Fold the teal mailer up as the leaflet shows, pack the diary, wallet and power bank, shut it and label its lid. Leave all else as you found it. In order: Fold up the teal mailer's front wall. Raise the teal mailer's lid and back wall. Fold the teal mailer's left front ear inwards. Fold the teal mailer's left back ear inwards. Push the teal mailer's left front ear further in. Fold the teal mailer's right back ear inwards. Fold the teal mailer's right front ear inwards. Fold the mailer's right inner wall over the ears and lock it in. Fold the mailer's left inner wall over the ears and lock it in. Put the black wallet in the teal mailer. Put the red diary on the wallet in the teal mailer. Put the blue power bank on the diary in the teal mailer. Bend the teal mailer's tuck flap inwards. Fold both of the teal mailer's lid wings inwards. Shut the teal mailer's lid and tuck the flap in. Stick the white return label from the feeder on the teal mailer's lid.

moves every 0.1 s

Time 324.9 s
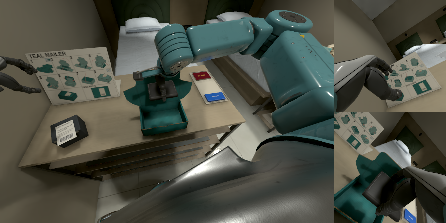C553 R494579337500600500480500598085t515499625i521598625m504599625e569531334 L386559329502585553535549420056t515489624i521417626m504417625e383574226 E473553

R500555500
R500553500
R500545500
R500534500
R500518500
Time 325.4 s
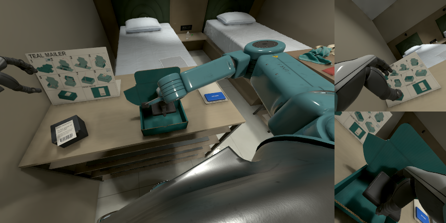C553 R494603337500600500480500598085t515499625i521598625m504599625e569545333 L386559329502585553535549420056t515489624i521417626m504417625e383574226 E473553

hold
R500500500
hold
Rt501519501m500494501
R500506501
R500518502
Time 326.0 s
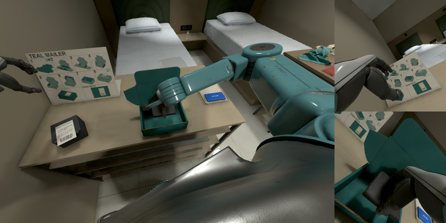C553 R494606337500600500480500598085t515498625i521598625m504598626e569546333 L386559329502585553535549420056t515489624i521417626m504417625e383574226 E473553

R499528502
R499533502
R499533502e496514498
R499530502
R499527502
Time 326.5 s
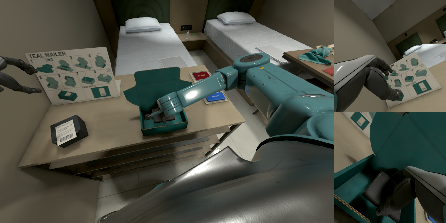C553 R493621338500600500480500598085t515498625i521597625m504598626e567554332 L386559329502585553535549420056t515489624i521417626m504417625e383574226 E473553

R499525502
R500521502
R500515501
R500510501
R500508500
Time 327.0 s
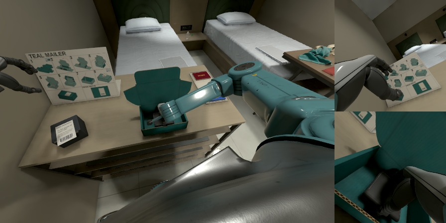C553 R493632339500600500480500598085t515498625i521597625m504598626e566560331 L386559329502585553535549420056t515489624i521417626m504417625e383574226 E473553

R500507500
R500507500
R500505500
hold
hold
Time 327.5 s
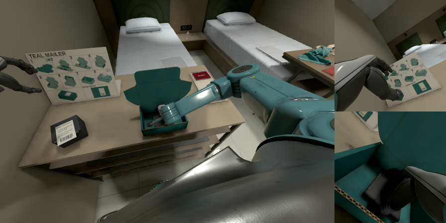C553 R493635339500600500480500598085t515498625i521597625m504598626e565561330 L386559329502585553535549420056t515489624i521417626m504417625e383574226 E473553

R500500500500499500500
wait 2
Rt500514501i500487501m500496500
Rt500505501i500496501m500499500
Rt500499500i500501500m500501500
Ri500502500m500502500
Rt500500501i500502500m500502500
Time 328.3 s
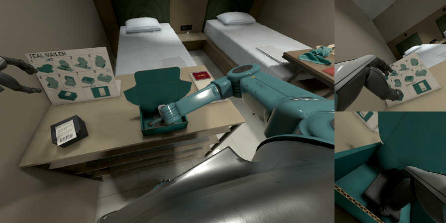C553 R493635339500600500479500598090t515495624i521600625m504600626e565561330 L386559329502585553535549420056t515489624i521417626m504417625e383574226 E473553

Rt500499500i500502500m500502500
Rt500496499i500503500m500505500
Rt501495499
Ri500501500m500502500
Rt500498500
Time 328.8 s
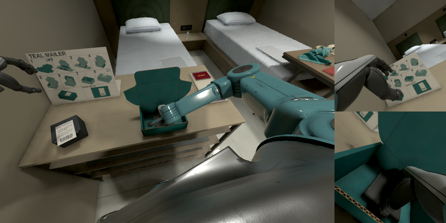C553 R493635339500600500479500598096t516489623i521604625m504605626e565561330 L386559329502585553535549420056t515489624i521417626m504417625e383574226 E473553

Rm500500499
hold
hold
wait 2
R500496500e499495502
R500491500
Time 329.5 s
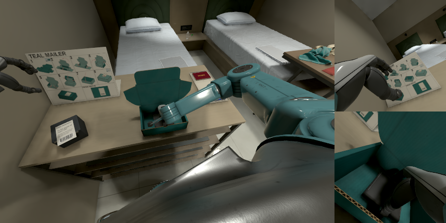C553 R493635339500600500479500598096t515489623i521604625m504605625e565560331 L386559329502585553535549420056t515489624i521417626m504417625e383574226 E473553

R500489500
R500490500
R500494500
hold
hold
